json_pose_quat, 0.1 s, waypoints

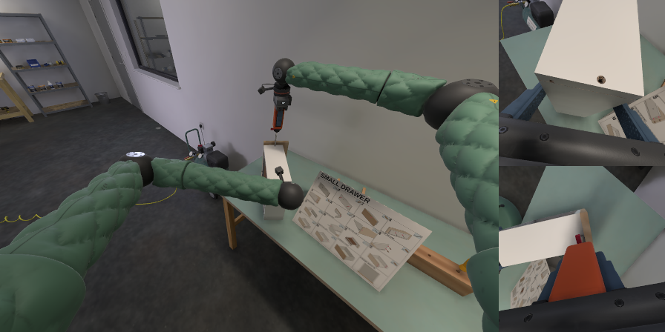R 920 -140 459, 6 0 -100, 100 1 6, 42. L 679 -131 245, 75 0 -66, 0 -100 0, 100. Base. Camera 149 -2 803, 78 0 -62, 0 -100 0
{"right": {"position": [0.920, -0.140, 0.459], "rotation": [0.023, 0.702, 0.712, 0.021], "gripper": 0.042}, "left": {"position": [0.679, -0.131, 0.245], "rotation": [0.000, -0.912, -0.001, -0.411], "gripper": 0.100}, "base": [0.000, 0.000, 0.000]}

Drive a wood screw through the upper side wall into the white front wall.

{"right": {"position": [0.920, -0.140, 0.442], "rotation": [0.025, 0.708, 0.706, 0.019], "gripper": 0.032}, "left": {"position": [0.679, -0.131, 0.246], "rotation": [-0.002, -0.913, 0.002, -0.407], "gripper": 0.090}}
